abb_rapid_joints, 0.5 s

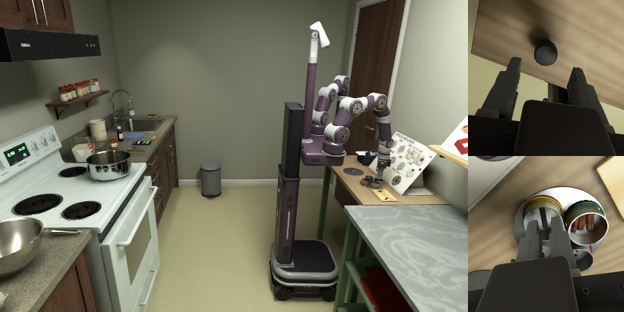R joints -19 26 45 89 0 19 44, 398 -70 56, 1 0 -100, -43 -90 0, 13. L joints 39 23 30 127 -34 0 10, 250 343 84, 0 0 -100, 27 -96 0, 54. Torso joints 790. Base. Camera -459 -1726 808, -2 94 -35, 100 2 0
T_ROB_R: MoveAbsJ [-19.2,26.4,44.8,89.2,0.3,19.2,44.5], vmax, fine, tool0;
T_ROB_R: g_MoveTo 13.1;
T_ROB_L: MoveAbsJ [39.0,22.5,30.0,127.3,-33.5,0.1,10.4], vmax, fine, tool0;
T_ROB_L: g_MoveTo 53.9;
Set_torso [789.6];
Set_base [0.0,0.0,0.0];

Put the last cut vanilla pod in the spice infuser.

T_ROB_R: MoveAbsJ [-9.4,21.2,47.1,95.0,-0.1,16.2,14.4], vmax, fine, tool0;
T_ROB_R: g_MoveTo 15.1;
Set_base [-0.1,0.0,0.0];
